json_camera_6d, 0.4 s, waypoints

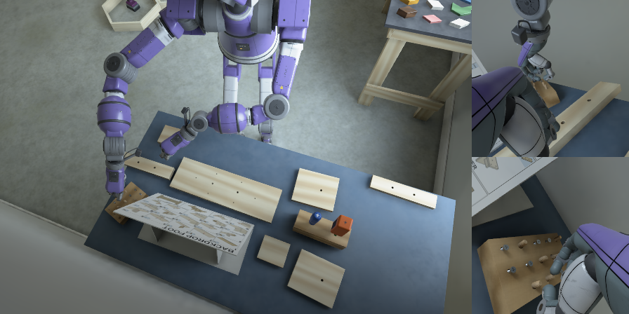R -457 134 1226, -18 40 90, -3 91 -41, 7, tips 17 31 107, 18 63 108, 6 43 75, -10 40 66. L -289 -16 1261, -37 43 82, 69 -46 56, 0, tips 21 -44 80, 18 -48 125, 6 -44 75, -10 -40 66. Base. Camera 1194, -8 -41 -91
{"right": {"position": [-0.457, 0.134, 1.226], "rotation": [0.983, 0.100, 0.154, -0.029, 0.913, -0.407], "gripper": 0.007, "thumb": [0.017, 0.031, 0.107], "index": [0.018, 0.063, 0.108], "middle": [0.006, 0.043, 0.075], "ring": [-0.010, 0.040, 0.066]}, "left": {"position": [-0.289, -0.016, 1.261], "rotation": [-0.619, -0.775, 0.127, 0.690, -0.460, 0.559], "gripper": 0.000, "thumb": [0.021, -0.044, 0.080], "index": [0.018, -0.048, 0.125], "middle": [0.006, -0.044, 0.075], "ring": [-0.010, -0.040, 0.066]}, "base": [0.000, 0.000, 0.000]}

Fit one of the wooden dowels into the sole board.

{"right": {"position": [-0.455, 0.142, 1.250], "rotation": [0.982, 0.108, 0.152, -0.037, 0.913, -0.406], "gripper": 0.008, "thumb": [0.018, 0.031, 0.106], "index": [0.018, 0.063, 0.108], "middle": [0.006, 0.043, 0.075], "ring": [-0.010, 0.040, 0.067]}, "left": {"position": [-0.289, -0.016, 1.262], "rotation": [-0.619, -0.775, 0.127, 0.690, -0.460, 0.559], "gripper": 0.000, "thumb": [0.021, -0.044, 0.081], "index": [0.017, -0.048, 0.124], "middle": [0.006, -0.043, 0.075], "ring": [-0.010, -0.040, 0.066]}, "base": [0.000, 0.000, 0.000]}
